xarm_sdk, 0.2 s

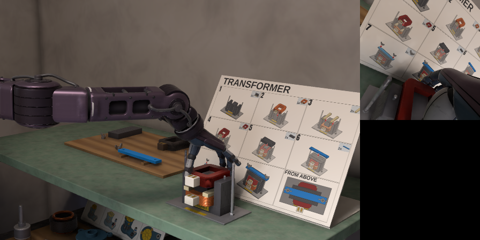R 571 -489 83, 3 5 -100, 100 -6 2, 81, tips 7 -12 102, 19 85 103, 3 90 105, -12 86 103, -24 99 76. Base. Camera -58 -1426 454, 50 84 -22, 86 -51 1
arm.set_servo_cartesian([571.0, -489.2, 82.7, 178.8, -3.2, 86.4])
arm.set_gripper_position(850)
arm.move_thumb(6.7, -12.0, 101.8)
arm.move_index(18.8, 85.3, 103.4)
arm.move_middle(3.2, 90.4, 104.9)
arm.move_ring(-11.9, 85.6, 102.8)
arm.move_little(-24.0, 99.4, 76.3)
base.move(0.0, 0.0, 0.0)

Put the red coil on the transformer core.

arm.set_servo_cartesian([570.6, -489.0, 77.4, 178.8, -3.2, 86.4])
arm.set_gripper_position(758)
arm.move_thumb(4.1, 10.2, 105.2)
arm.move_index(18.2, 77.6, 104.7)
arm.move_middle(2.6, 80.4, 105.5)
arm.move_ring(-9.6, 72.4, 104.4)
arm.move_little(-23.8, 99.4, 76.2)
